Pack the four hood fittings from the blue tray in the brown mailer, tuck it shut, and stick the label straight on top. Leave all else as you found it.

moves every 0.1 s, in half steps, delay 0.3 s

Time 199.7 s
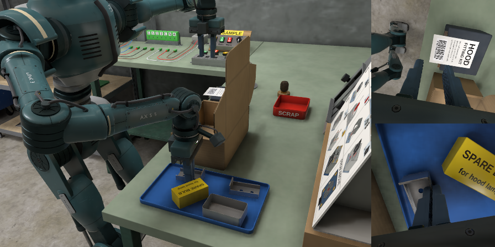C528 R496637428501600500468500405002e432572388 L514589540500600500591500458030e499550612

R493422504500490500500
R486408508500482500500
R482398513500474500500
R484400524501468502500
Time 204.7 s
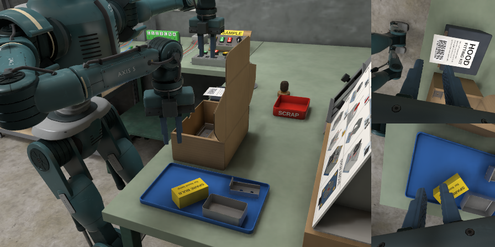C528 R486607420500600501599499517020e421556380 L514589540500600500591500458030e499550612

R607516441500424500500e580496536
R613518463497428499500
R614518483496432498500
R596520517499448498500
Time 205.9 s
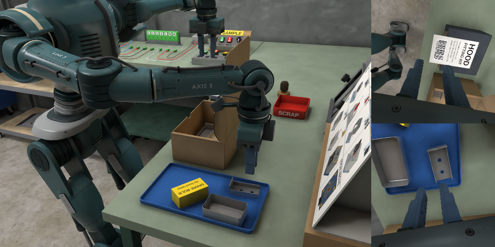C528 R532617410500600500534500594020e457559406 L514589540500600500591500458030e499550612

hold
R486530504500496500500
R475562508e480524479
R475574508500496500500
R484566505
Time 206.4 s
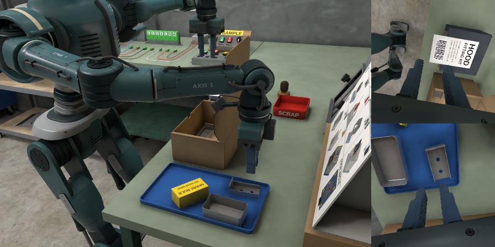C528 R532617410501600500533500594020e456560405 L514589540500600500591500458030e499550612

R492556502
R498542501
R501522502
R500508500
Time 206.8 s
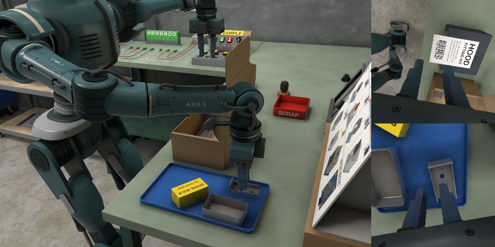C528 R527632411501600500531500595020e453567403 L514589540500600500591500458030e499550612

hold
R500500500500500500480
hold
hold
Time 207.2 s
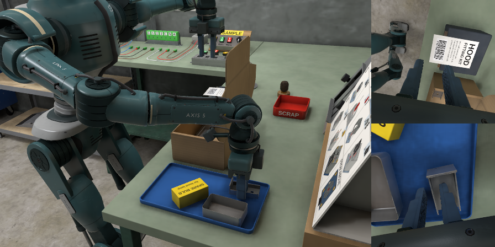C528 R527637412501600500531500595020e453568404 L514589540500600500591500458030e499550612

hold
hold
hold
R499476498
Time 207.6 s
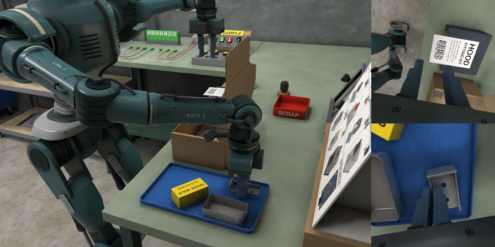C528 R527637412501600500531500595002e453568404 L514589540500600500591500458030e499550612

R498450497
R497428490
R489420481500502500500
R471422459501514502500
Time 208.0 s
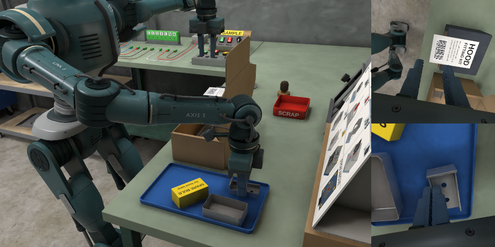C528 R527633411501600500531500595001e452566403 L514589540500600500591500458030e499550612

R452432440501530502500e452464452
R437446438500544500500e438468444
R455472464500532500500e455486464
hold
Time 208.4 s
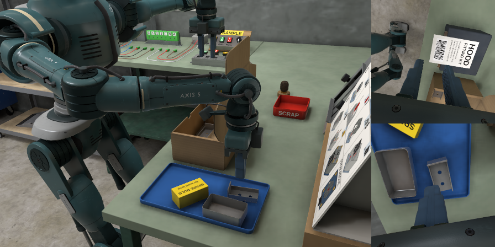C528 R523617405501600500538500593000e446558395 L514589540500600500591500458030e499550612

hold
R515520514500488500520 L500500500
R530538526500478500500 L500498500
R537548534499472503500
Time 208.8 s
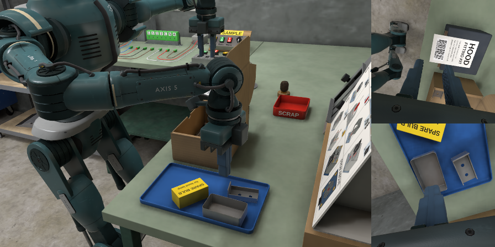C528 R516611398501600500554499584000e440557390 L514588540500600500591500458030e499550612

R537548534499472503500
R531550528500478500500
R521554520500484500500
R513556511500490500500
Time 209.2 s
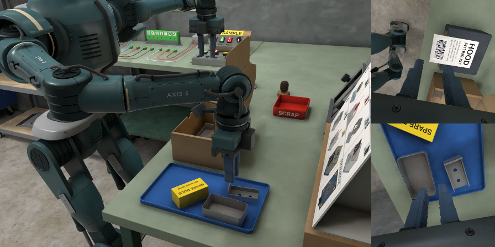C528 R522619404500600500539500592020e448561397 L514588540500600500591500458030e499550612

R505556504
R500546500
R499532498499500498500
R500516500
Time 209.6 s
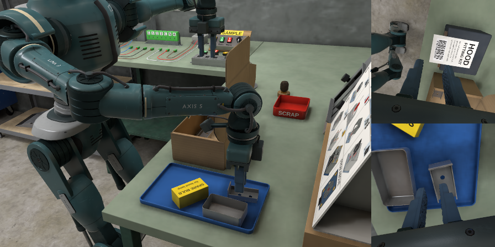C528 R526631408499600500530500596020e452567402 L514588540500600500591500458030e499550612

hold
hold
R500500500500500500480
hold
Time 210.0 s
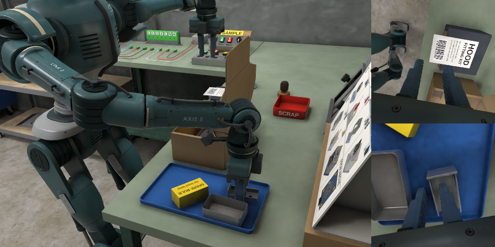C528 R526637408500600500529500596020e452569403 L514588540500600500591500458030e499550612

hold
hold
hold
hold
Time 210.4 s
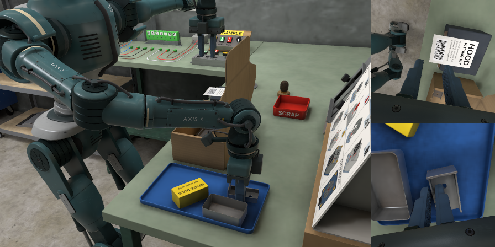C528 R526637408500600500529500596002e452569403 L514588540500600500591500458030e499550612

R500476500
R500450500
R497428490e494462483
R489422481500504500500e486456476
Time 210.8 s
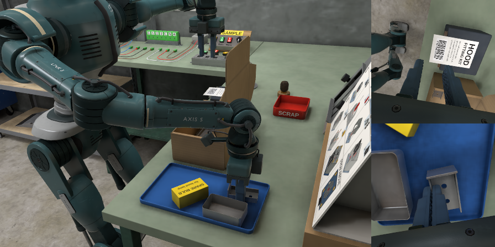C528 R526636408500600500529500596001e452568402 L514588540500600500591500458030e499550612

R473422463500516500500e471458464
R453428449500534500500
R431438451500554500500
R416448469500570500500
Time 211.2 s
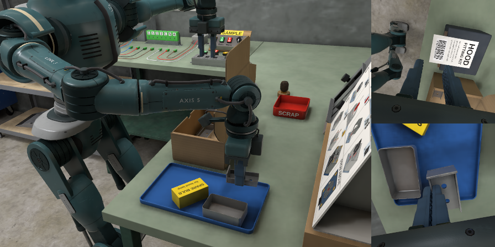C528 R523619403500600499534500594001e448560397 L514588540500600500591500458030e499550612

R407462504500580500500
R404472539500586500500
R408478565500588500500e436492471
R417482580503586501500e451494480
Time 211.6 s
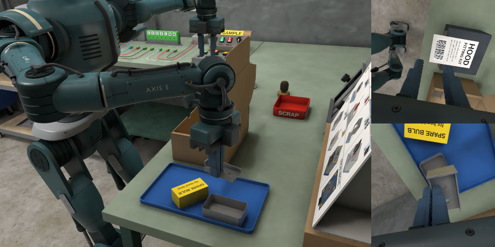C528 R506608397500600499574500567001e432556385 L514588540500600500591500458030e499550612

R439488597503584501500e481494492
R467494608501580502500
R506498615501566502500
R537502613500552500500
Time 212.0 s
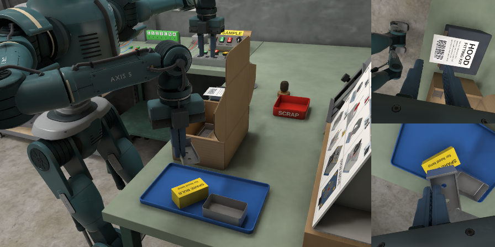C528 R488604413501600500600499509001e421555380 L514588540500600500591500458030e499550612

R554508610500540500500
R561512606502532499500
R562516600502522499500
R563522593502512499500e577506570
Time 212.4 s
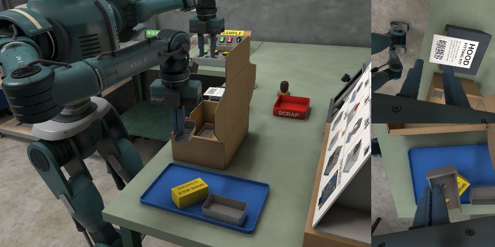C528 R494604437500600499595500468001e437555388 L514588540500600500591500458030e499550612

R565526589e571506576
R562526580e561510575
R539518549500500500500e536508548
R513506518
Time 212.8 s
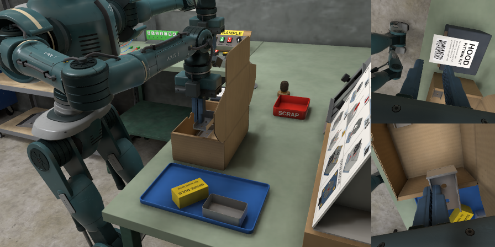C528 R507609458500600500591500458001e455557404 L514588540500600500591500458030e499549612

hold
hold
hold
hold
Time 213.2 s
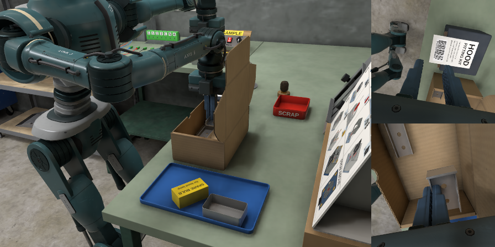C528 R512611464499600500591501458001e460558411 L514588540500600500591500458030e499550612

R503530498
R505560497500502500500
R503574498
R502574499
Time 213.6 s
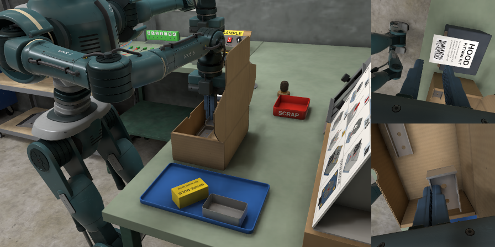C528 R512613464500600500591500458001e460559411 L514588540500600500591500458030e499550612

R500572500
R500566500
R501550497
R499532498499500498511
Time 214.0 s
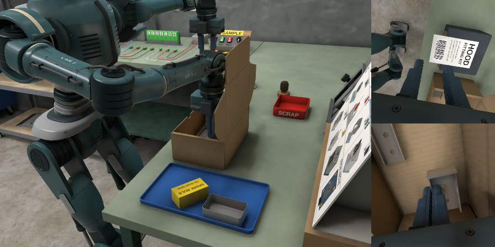C528 R513629464499600500590501457001e459568412 L514588540500600500591500458030e499550612

R500514500e500500500
R500504500500500500500
hold
hold
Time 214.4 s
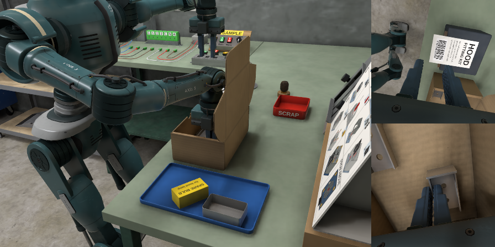C528 R513637464500600499590500457012e459571413 L514588540500600500591500458030e499550612

hold
R499456503
R497410502
R496390500
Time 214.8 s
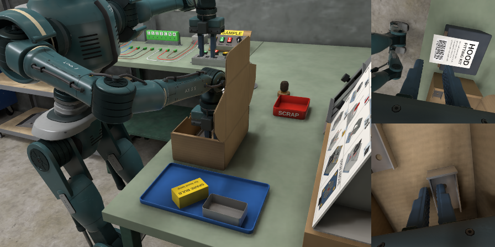C528 R513637464500600500590500457012e459571413 L514588540500600500591500458030e499550612

R491396493500498500500
R478414467500490500500e480452463
R461436435501480502540
R448464410501474502540
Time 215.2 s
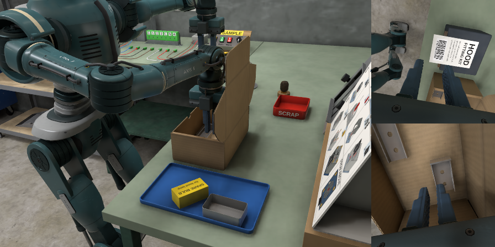C528 R512616464500600500590500457012e459562410 L514588540500600500591500458030e499550612

R441486398500470500540
R436498394500468500540
R436498394499468503540
R440498392499466503500e405488443
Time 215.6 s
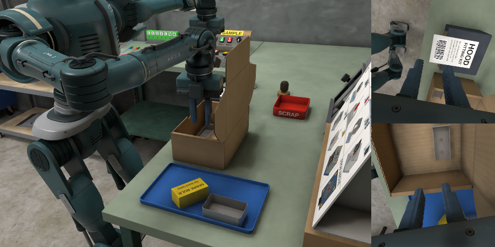C528 R502607446500600500597500474035e446557395 L514588540500600500591500458030e499550612

R447500389500460500500
R471504386500446500500
R502510387499432503500
R547516404499420503500
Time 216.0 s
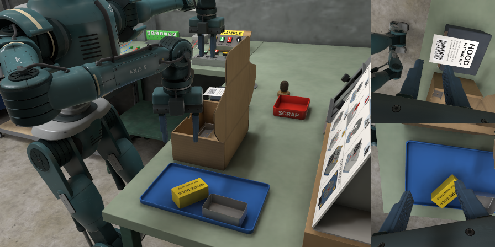C528 R489607422500600500600499501071e425556382 L514588540500600500591500458030e499550612

R581520426498414501500
R602522444500414500500
R606522455500418500500
R601522470499434498500e589498551
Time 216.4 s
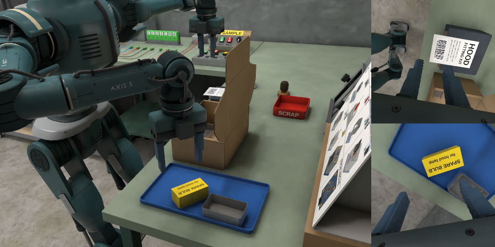C528 R497610401499600500584500554075e425557382 L514588540500600500591500458030e499550612

R586520484499450498500
R552512494499472498500
hold
R505500501
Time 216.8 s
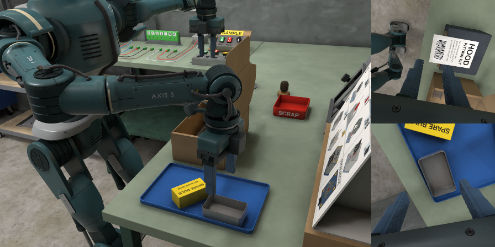C528 R517615394499600501549500587075e443557392 L514588540500600500591500458030e499550612

hold
hold
hold
hold
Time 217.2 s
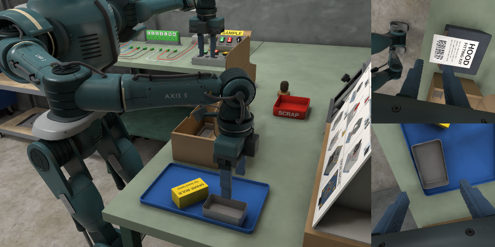C528 R520615393499600500545500589075e445557394 L514588540500600500591500458030e499550612

R488530507
R475558513
R476570510
R485566507
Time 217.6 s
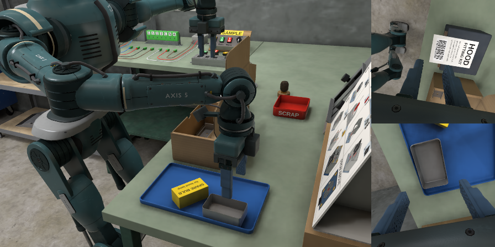C528 R519617394500600500545500589075e444558393 L514588540500600500591500458030e499550612

R493556504
R498540501
R500520500
hold
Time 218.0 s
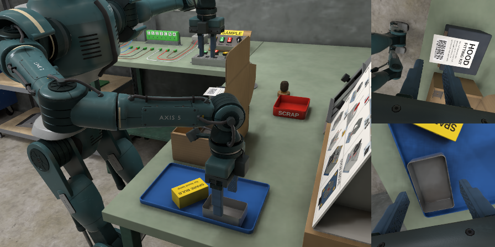C528 R515631396499600500545500589075e441565392 L514588540500600500591500458030e499550612

R500500500
R500500500500498500475
hold
hold
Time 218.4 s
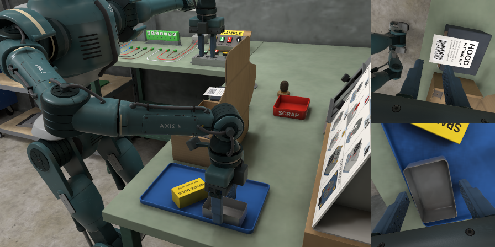C528 R515634396500600500545500589075e441567393 L514588540500600500591500458030e499550612

hold
hold
hold
hold
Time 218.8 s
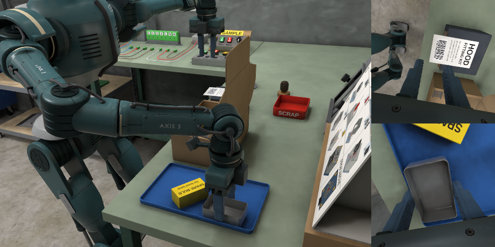C528 R515634396500600500544500590055e441567393 L514588540500600500591500458030e499550612

R500500500500500500494
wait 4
R496456500
R491414501500502500500e484456481
R480396505499510498500
R468408512500518500500
R447422525500538500500
R428440536501558502500
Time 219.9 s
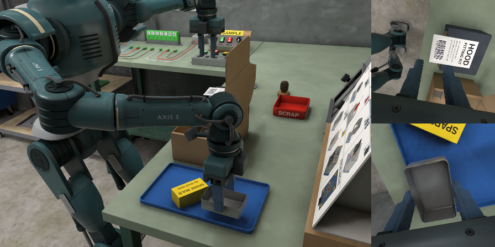C528 R514622396500600500545500589055e438560389 L514588540500600500591500458030e499550612

R411458546501572502500e437480468
R408470557500582500500
R421480575500586500500
R445486591501586502500
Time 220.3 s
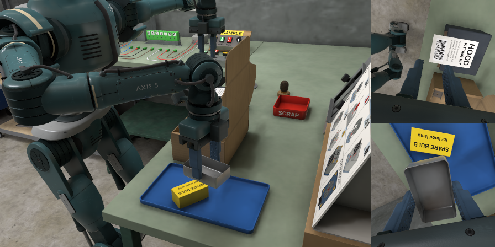C528 R501607402500600500572500569055e426554382 L514588540500600500591500458030e499550612

R483492604501578502500
R516498612501566502500
R542504612502554499500e589500543
R556506609502544499500e597496556
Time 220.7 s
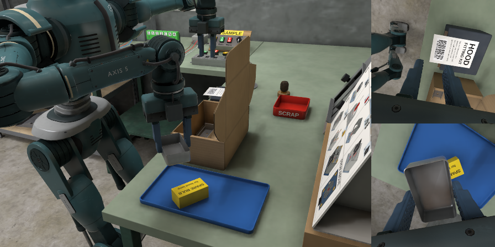C528 R486602419500600499599500514055e424554381 L514588540500600500591500458030e499550612

R561506606502540499500
R560506604500536500500
R561510601500528500500
R561510598501518497500
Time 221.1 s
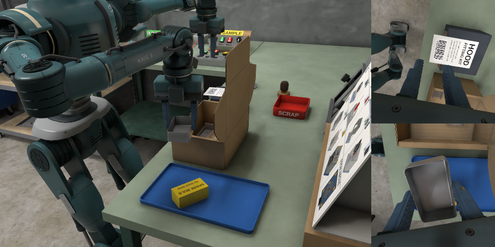C528 R495603443499600500597501476055e444554393 L514588540500600500591500458030e499550612

R562512596501510497500
R563512593
R563514590e550500596
R558512584e543496595
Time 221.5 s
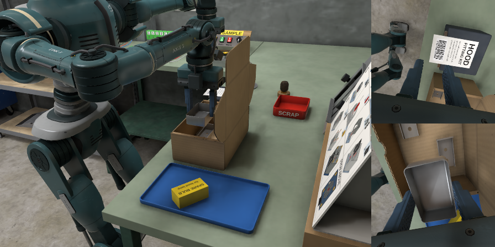C528 R508605464500600500591500459055e460555411 L514588540500600500591500458030e499550612

R536508553
R513504518
hold
hold
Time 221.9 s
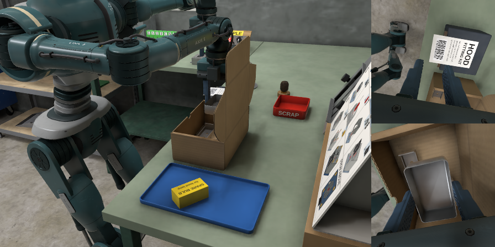C528 R521608483499600500591500458055e469555430 L514589540500600500591500458030e499550612

hold
hold
R501530497
R501560497500502500500
